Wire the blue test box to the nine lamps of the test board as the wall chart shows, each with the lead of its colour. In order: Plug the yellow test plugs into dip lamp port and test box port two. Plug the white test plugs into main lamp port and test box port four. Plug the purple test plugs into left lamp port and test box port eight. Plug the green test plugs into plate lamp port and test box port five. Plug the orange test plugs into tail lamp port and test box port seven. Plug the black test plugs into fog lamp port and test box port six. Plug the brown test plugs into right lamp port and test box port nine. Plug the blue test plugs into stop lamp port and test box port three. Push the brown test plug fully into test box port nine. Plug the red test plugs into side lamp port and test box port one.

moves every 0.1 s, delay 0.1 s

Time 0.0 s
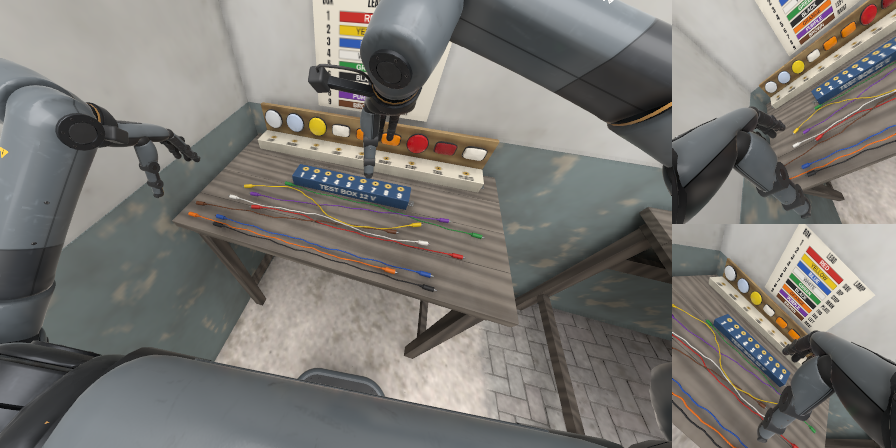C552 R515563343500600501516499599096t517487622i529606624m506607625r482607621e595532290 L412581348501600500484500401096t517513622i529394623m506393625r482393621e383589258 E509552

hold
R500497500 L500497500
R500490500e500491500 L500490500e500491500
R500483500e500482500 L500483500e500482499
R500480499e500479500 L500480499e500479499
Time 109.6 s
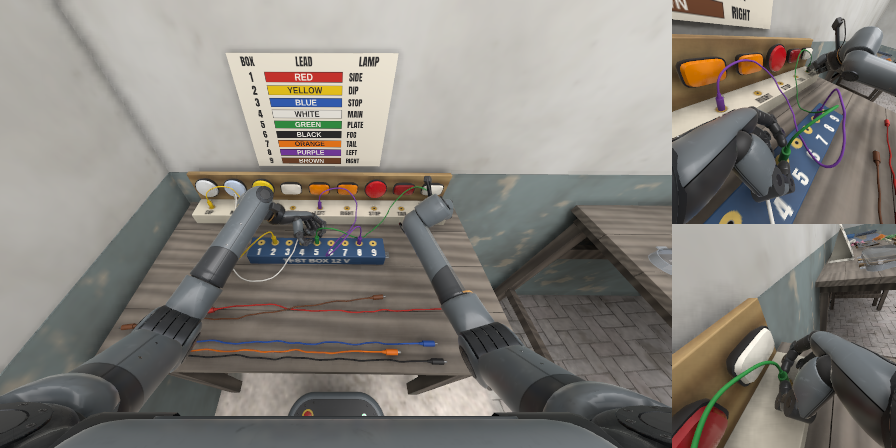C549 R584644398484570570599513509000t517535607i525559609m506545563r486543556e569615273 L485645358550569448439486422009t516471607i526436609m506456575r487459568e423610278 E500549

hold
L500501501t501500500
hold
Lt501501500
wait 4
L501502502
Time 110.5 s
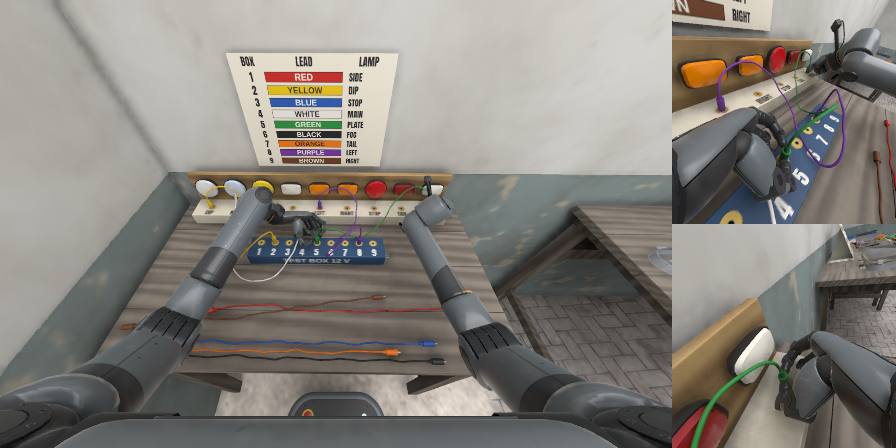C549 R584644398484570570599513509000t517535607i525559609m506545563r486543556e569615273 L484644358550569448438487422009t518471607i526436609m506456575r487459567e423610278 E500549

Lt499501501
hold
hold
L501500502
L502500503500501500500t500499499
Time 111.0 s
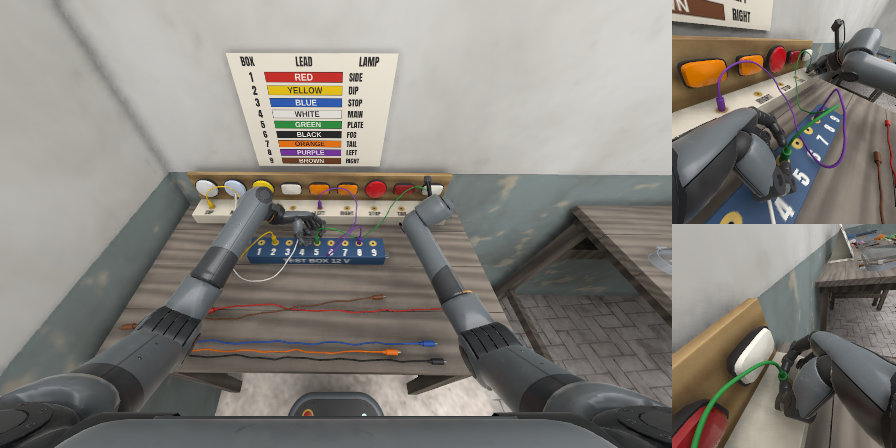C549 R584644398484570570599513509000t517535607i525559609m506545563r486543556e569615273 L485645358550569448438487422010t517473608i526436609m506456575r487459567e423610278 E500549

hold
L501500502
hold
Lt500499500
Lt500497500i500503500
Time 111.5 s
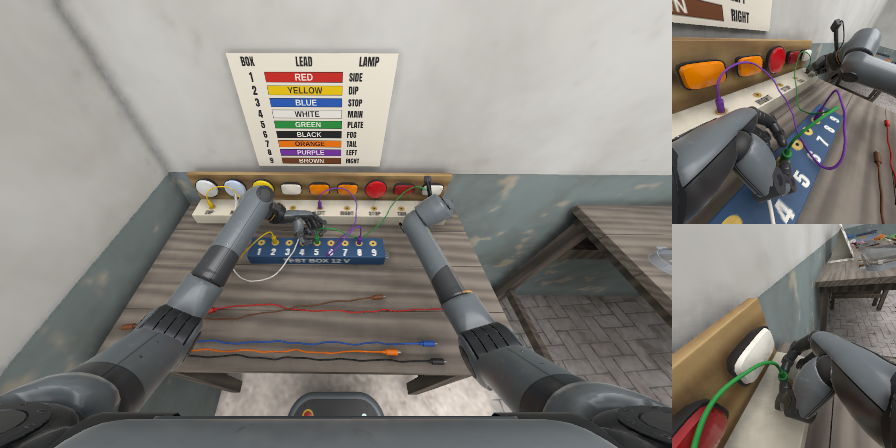C549 R584644398484570570599513509000t517535607i525559609m506545563r486543556e569615273 L485644359550570448438487423010t517472607i526436609m506456575r487459567e424610279 E500549

Lt500495500i500505500
hold
Li500505500
Li499505500
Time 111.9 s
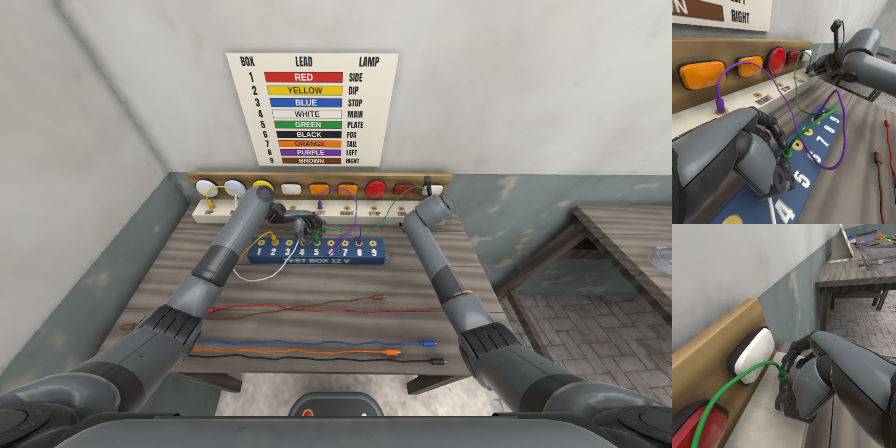C549 R584644398484570570599513509000t517535607i525559609m506545563r486543556e569615273 L485644359550570448438487423004t518469608i525440609m506456575r487459567e424610279 E500549

Lt499503500i499505500
Lt500497499i500504498m500500499r500500499
Lt501487494i499512492m500500497r500500497
Lt503478489i499517487
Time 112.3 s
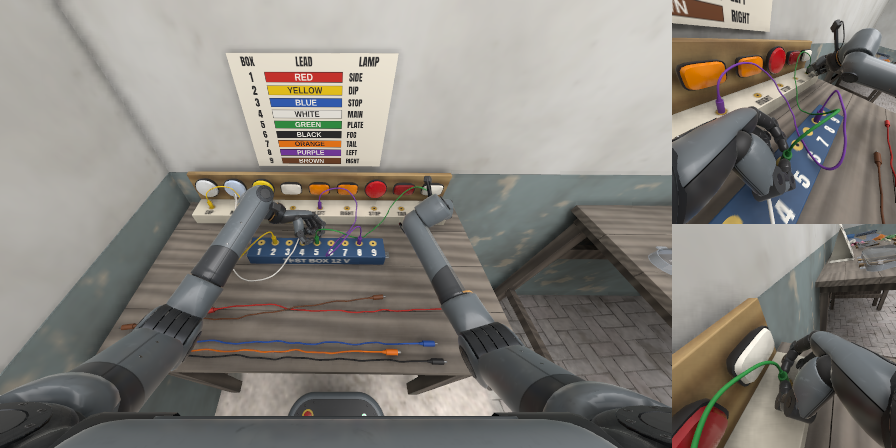C549 R584644398484570570599513509000t517535607i525559609m506545563r486543556e569615273 L485644359550570448438487423003t518470608i525444609m506456575r487459567e424610279 E500549

Lt503477488i498520486m500500497r500500497
Lm500500497r500500497
Lt504477487m500500497r500500497
Lt504476486i499521484m500500497r500500497
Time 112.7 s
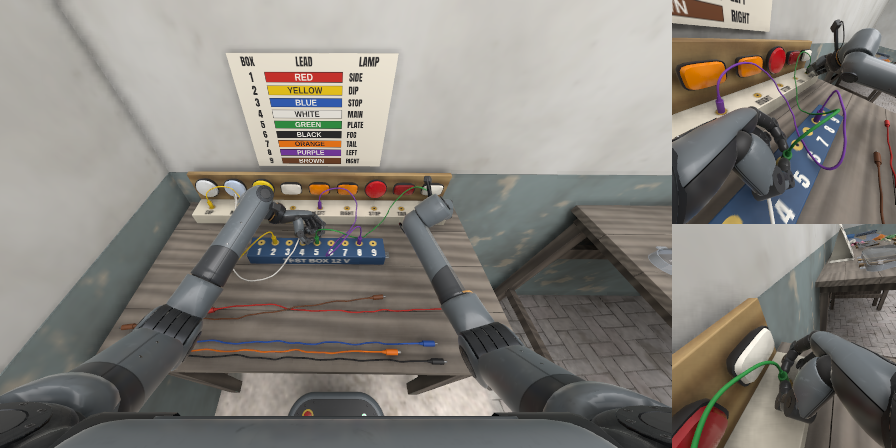C549 R584644398484570570599513509000t517535607i525559609m506545563r486543556e569615273 L485644359550570448438487423001t517468608i525444609m506456571r487459563e424610279 E500549

L500502501m500500497r500500497
L500503501
L500505501m500500497r500499497
hold
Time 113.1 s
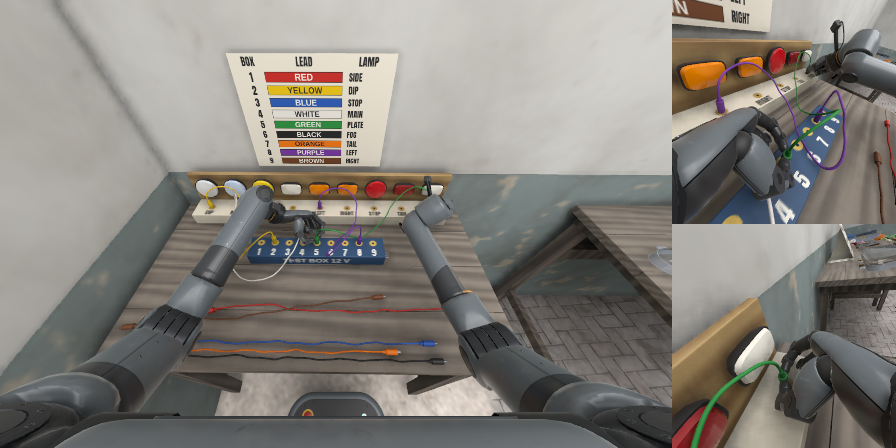C549 R584644398484570570599513509000t517535607i525559609m506545563r486543556e569615273 L485644359550570448438487423001t517468608i525444609m506456567r487459560e423610279 E500549

L500506501m500500497r500499498
hold
hold
hold
L500503502499500499500
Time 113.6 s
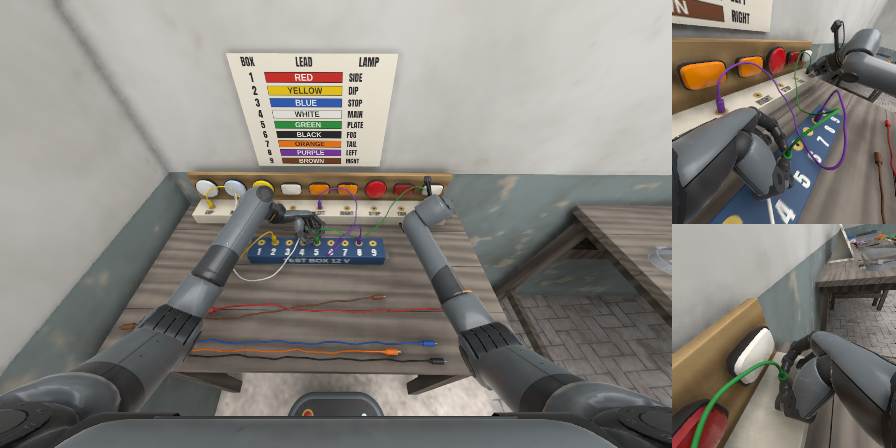C549 R584644398484570570599513509000t517535607i525559609m506545563r486543556e569615273 L485645359550570449438487423001t517468608i525444609m506456564r487458557e424610279 E500549

L499502503498500499500
L499503503
L499505502
L499506502
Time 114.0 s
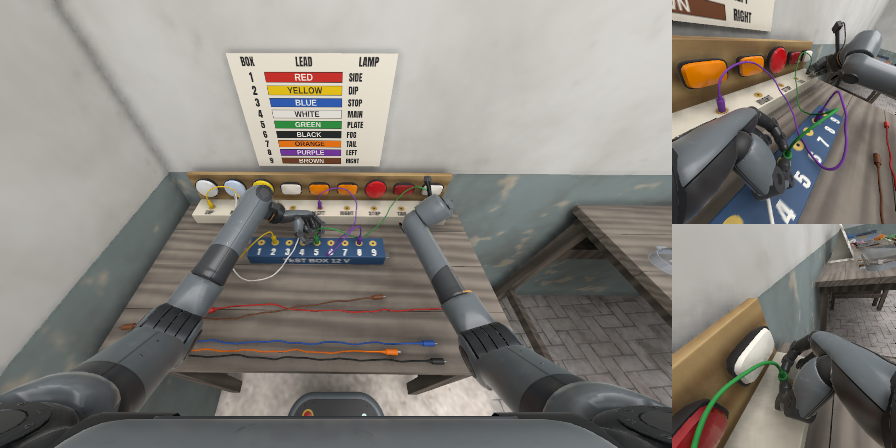C549 R584644398484570570599513509000t517535607i525559609m506545563r486543556e569615273 L485645359551568448438487423001t517468608i525444609m506456564r487458557e424610280 E500549

L499508502
L499510501
L499511501
L500511502499501500500
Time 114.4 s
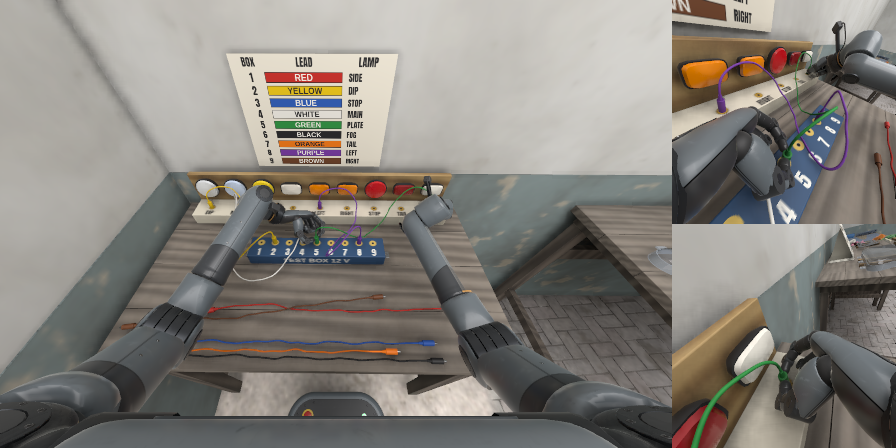C549 R584644398484570570599513509000t517535607i525559609m506545563r486543556e569615273 L485645360551569448438487422001t518468608i525444609m506456564r487458557e424610280 E500549

L501510503
L499509501
L496509498
L497508499
